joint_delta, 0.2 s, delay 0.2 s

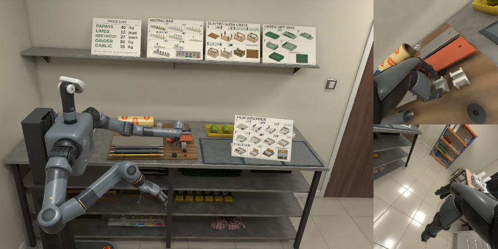R joints 1 65 1 138 48 -83 43, 490 -304 187, 0 0 -100, 100 -1 0, 96, tips 17 -13 122, 29 106 123, 6 107 125, -18 107 121. L joints 40 41 -23 58 14 -102 106, 610 529 44, -1 0 -100, 25 -97 0, 12, tips 17 -27 124, 25 -67 125, 6 -44 75, -13 -40 67. Torso joints 676. Base. Camera 557 -1406 1131, 6 90 -43, 100 -4 6

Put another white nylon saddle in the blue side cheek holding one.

Rt500500500r500500500 L500500500500500500500488t503475491i498524491m500500497r500500497 B500500500
